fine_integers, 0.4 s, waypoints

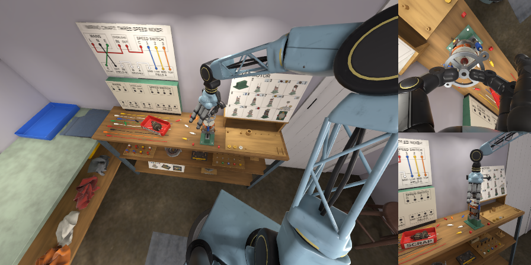R 507 479 222, 0 -1 -100, -93 37 0, 18, tips 0 -23 158, 30 102 173, 0 18 161, -30 110 169. Camera 14 242 807, 50 31 -81, 53 -85 0
50743,47900,22242,17574,-25965,39,1801,0,-2298,15760,3034,10152,17318,0,1833,16051,-3034,11008,16890

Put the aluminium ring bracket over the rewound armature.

50675,47880,21703,17818,-25901,352,329,0,-2011,15669,3034,10253,17218,0,1468,15906,-3034,11113,16790
